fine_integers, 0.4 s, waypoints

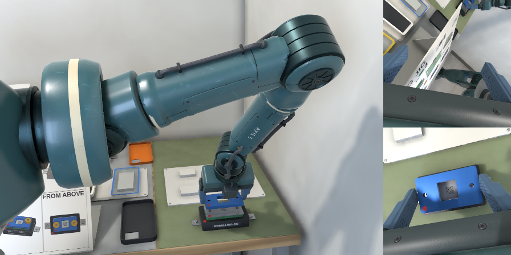R 307 -490 921, 54 -4 -84, -8 -100 0, 91. L 426 35 1211, -11 -73 -68, -87 -26 41, 110. Base. Camera -497 -271 1435, 91 -17 -37, -20 -98 -4
30680,-48960,92138,29930,-1157,8753,9114,42584,3508,121144,19977,-12499,4142,11000,0,0,0

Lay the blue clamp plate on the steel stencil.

30717,-49020,91694,30048,-1218,8707,8173,42576,3529,121153,19977,-12500,4147,11000,-5,0,0
